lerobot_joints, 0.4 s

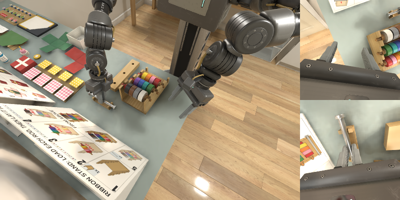R joints 93 -2 -115 45 -60 12 49, 718 -73 850, 25 8 -96, -96 -5 -26, 11. L joints 112 40 -112 102 -56 1 -57, 624 244 982, 40 -23 -89, -50 -87 0, 66. Torso joints 680. Camera 903 304 1437, -45 -29 -84, -58 81 3
{"right_j1.pos": 93.1, "right_j2.pos": -1.9, "right_j3.pos": -115.4, "right_j4.pos": 44.6, "right_j5.pos": -60.2, "right_j6.pos": 11.7, "right_j7.pos": 48.7, "right_grip.pos": 10, "left_j1.pos": 112.1, "left_j2.pos": 40.4, "left_j3.pos": -112.0, "left_j4.pos": 101.7, "left_j5.pos": -56.2, "left_j6.pos": 0.5, "left_j7.pos": -57.3, "left_grip.pos": 60, "t1.pos": 679.7}

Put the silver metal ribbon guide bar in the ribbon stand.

{"right_j1.pos": 94.3, "right_j2.pos": -1.6, "right_j3.pos": -114.9, "right_j4.pos": 45.2, "right_j5.pos": -61.3, "right_j6.pos": 12.0, "right_j7.pos": 48.8, "right_grip.pos": 0, "left_j1.pos": 112.1, "left_j2.pos": 40.5, "left_j3.pos": -112.0, "left_j4.pos": 101.8, "left_j5.pos": -56.2, "left_j6.pos": 0.5, "left_j7.pos": -57.2, "left_grip.pos": 60, "t1.pos": 679.9}
